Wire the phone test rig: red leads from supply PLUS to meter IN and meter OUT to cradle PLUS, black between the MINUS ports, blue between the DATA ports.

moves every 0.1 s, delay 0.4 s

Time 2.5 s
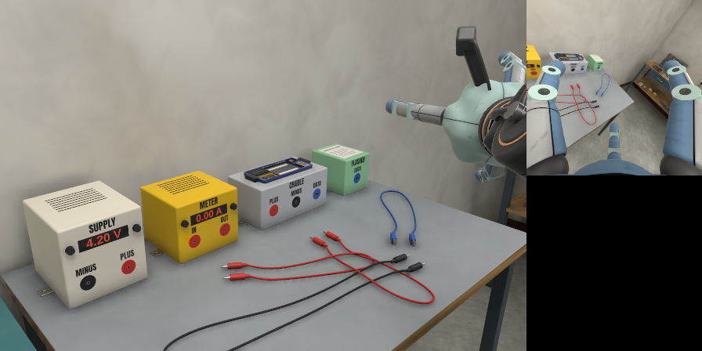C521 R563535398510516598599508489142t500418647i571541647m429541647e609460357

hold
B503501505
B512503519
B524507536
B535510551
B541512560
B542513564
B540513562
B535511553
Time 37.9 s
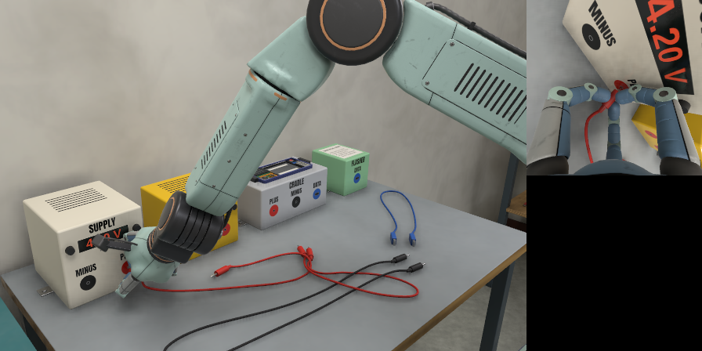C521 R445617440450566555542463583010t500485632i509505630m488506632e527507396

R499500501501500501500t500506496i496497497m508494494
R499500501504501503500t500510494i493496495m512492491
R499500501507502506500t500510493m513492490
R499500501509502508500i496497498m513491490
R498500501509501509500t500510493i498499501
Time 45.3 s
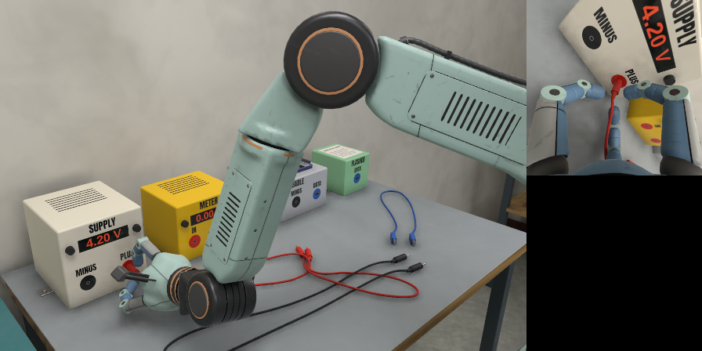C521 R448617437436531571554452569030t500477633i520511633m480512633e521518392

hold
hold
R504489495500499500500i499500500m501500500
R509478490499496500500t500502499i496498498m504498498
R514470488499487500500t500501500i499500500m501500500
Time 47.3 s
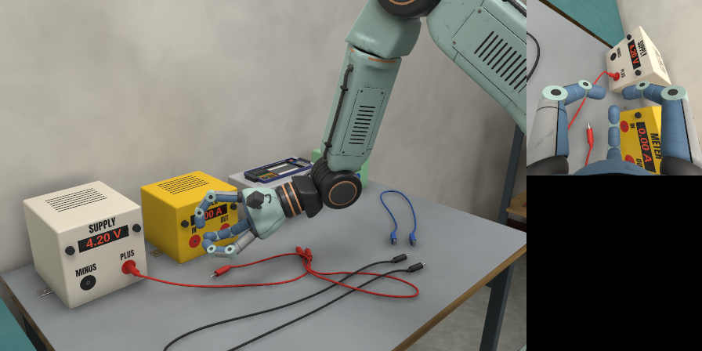C521 R476600440408537484471467590027t500478633i518510633m481511633e554496425

R513511519517474485500
R509516517517475484500
R502521514517478484500
R496522511515482487500
R494522508510487491500
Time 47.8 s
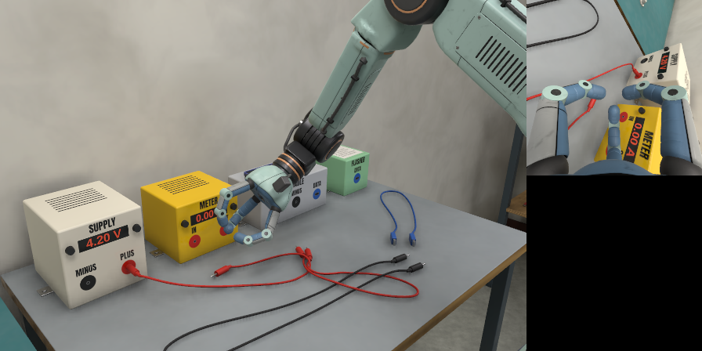C521 R486603450435561454426462555027t500478633i518510633m481511633e560498433

R494519506506493494500
R496511503503497497500
hold
hold
hold
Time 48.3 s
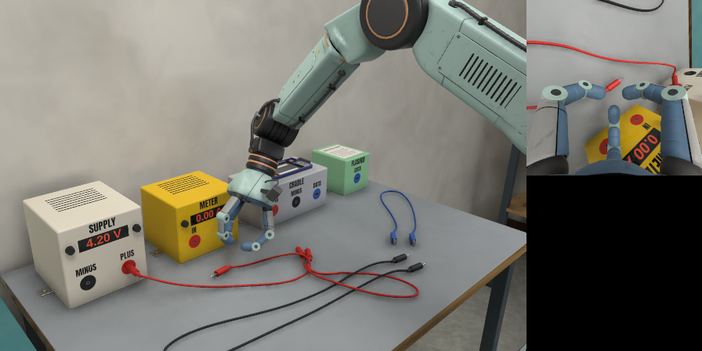C521 R487616457469584456405473517027t500478633i518510633m481511633e551509434

hold
R495505495
R490510490
R488512487500499500500
R489511489
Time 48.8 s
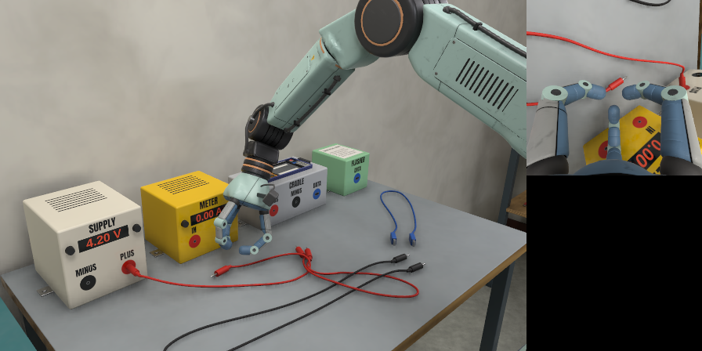C521 R486616457469585457405474516027t500478633i518510633m481511633e550509433

R494510493
R498509498
R500508500
R500507500
R500506500
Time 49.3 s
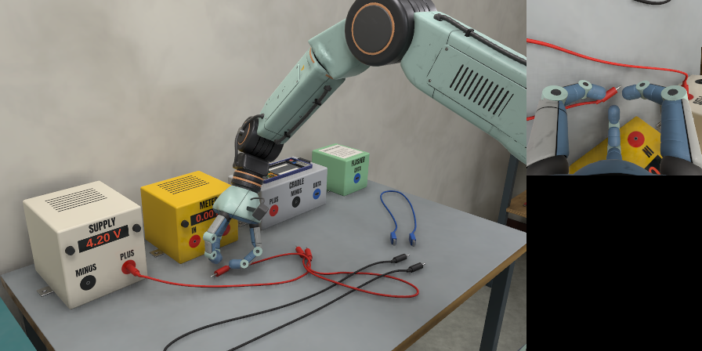C521 R481622452470585456405474515027t500478633i518510633m481511633e547512432

R500506500
hold
hold
hold
R500502500t500505501i496498500m504497501
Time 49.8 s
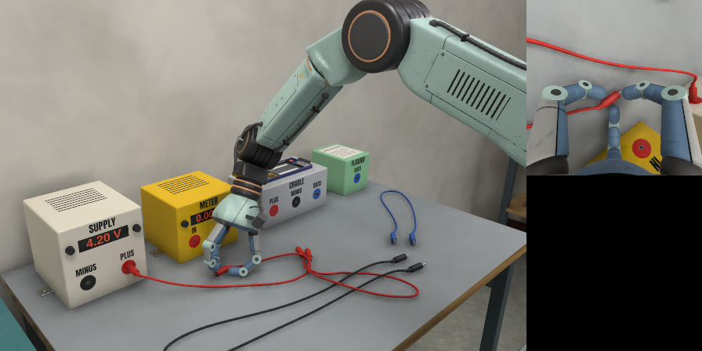C521 R481625452470585456405474515026t500479633i518510633m482511632e546515433

R500501500
R500502500i495498500m504497500
R500503500t500504500i495497500m504497500
R500503500t500504500i496497500m504497500
R499504500t500504500i498499500m504497500
Rt500500499i499499499m501499499
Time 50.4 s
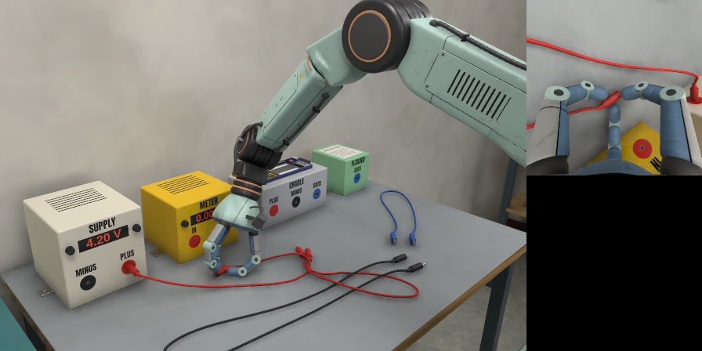C521 R481625452470585457405474515019t500483633i515509633m485509633e546515433

Rt500502498i496498498m503498497
Rt500502497i496497498m504497496
hold
Ri498499500
hold
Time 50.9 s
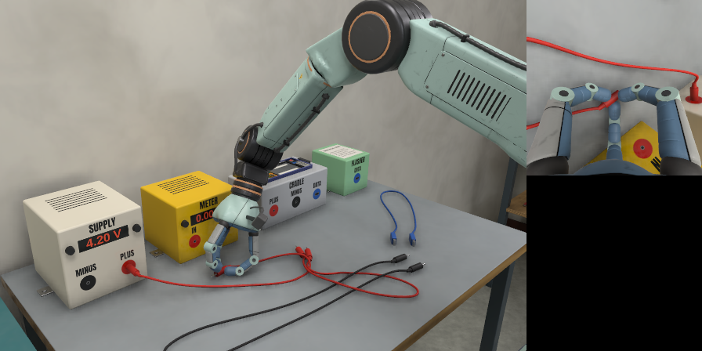C521 R481625452470585457405474515012t500486633i512507632m488507633e546515433

hold
R501499499i500500502
R501495499
R501491499m504496496
R501488499t500503498i499500500m504495496
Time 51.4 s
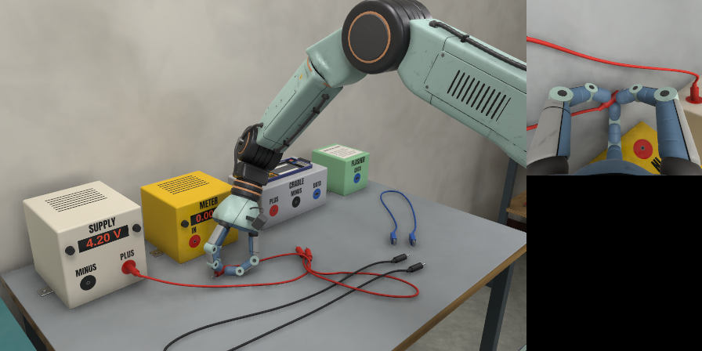C521 R481626452469585457405474515010t500486632i510506630m489507632e546515433

R502485498
R502483498
R502484498
R501485498
R501489499
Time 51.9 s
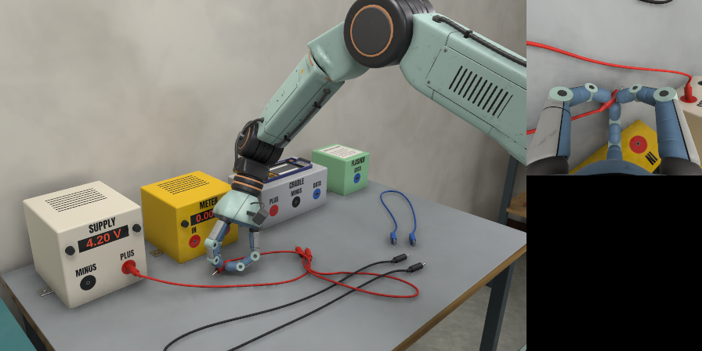C521 R482622451470585457405474515010t500486632i510506631m489507632e547512432

R501492499
hold
hold
hold
R499500501497505503500m504494495
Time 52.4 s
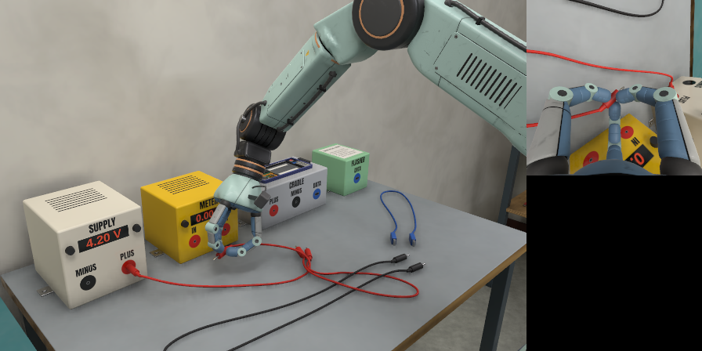C521 R483614450470585457405474515010t500486632i510506631m489507632e549506430

R499501502494510506500
R500501503492514509500
R500502502490518511500
R500502502490521511500
R499502502491523510500
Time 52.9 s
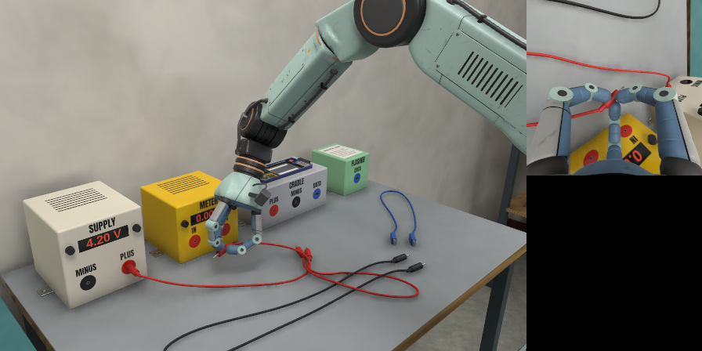C521 R482613450467583456406472518010t500486632i510506631m489507632e549506430

R499501502492525509500i500500501
R500501501493525508500
R499502500495526506500
R498502501496527505500
R498501501498526503500t500504498m505494495
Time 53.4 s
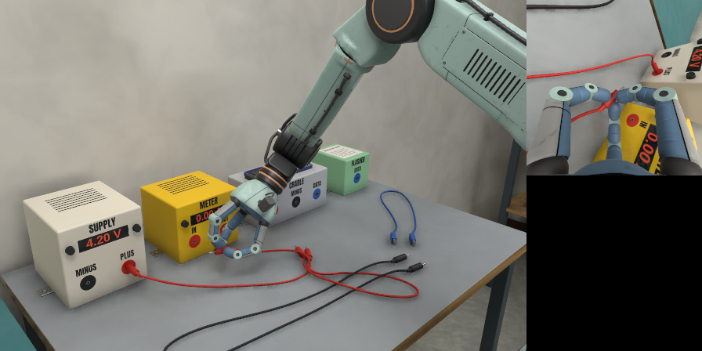C521 R481614452435566462428462558010t500486632i510506631m488507632e555504434

R498501500500526501500
R497500500501526499500
R497501501501525497500i499499500
R497500501502523496500t500505497i498499499m506493494
R497500501502522496500
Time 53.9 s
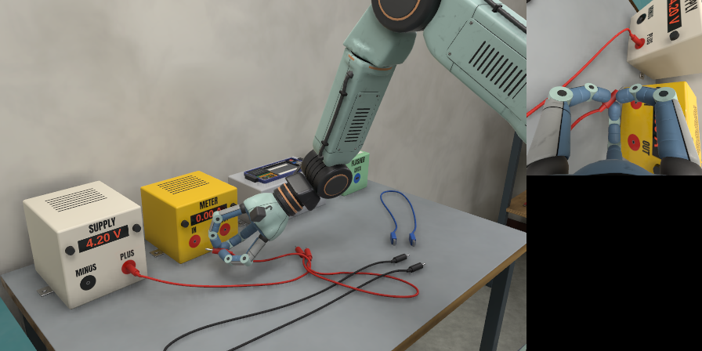C521 R480614453419557491464462585010t500486632i510506632m488507632e555500430

R496500501502522495500
R495500501501522495500
R495501502499522496500
R495501503498521496500
R495501503497519497500
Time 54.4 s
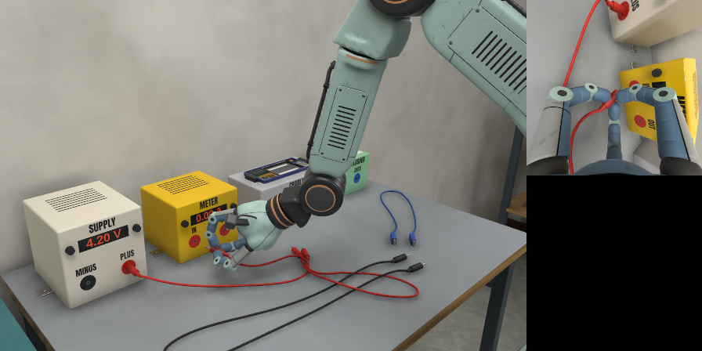C521 R479615455426561528502461592010t500486632i510506632m488507632e549495419

R495501503496517499500
R494502506497511500500i500500501
R492503508499506501500t500504497i502501501m505494495
R495502507t500504498
hold
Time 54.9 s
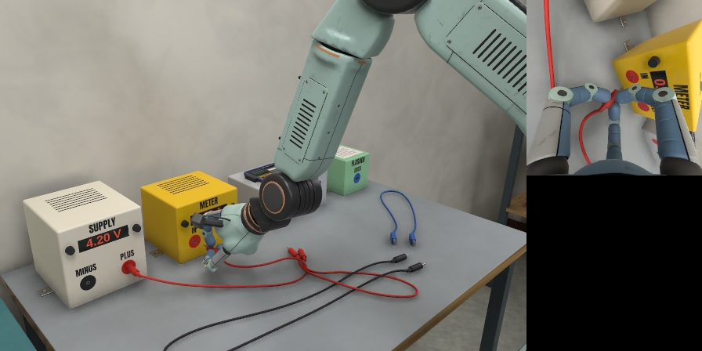C521 R477615456446567551533461586010t500486632i509505631m488507632e543494410

R500500500
Rt500502499m503497498
Ri498499498
Ri499499499
hold
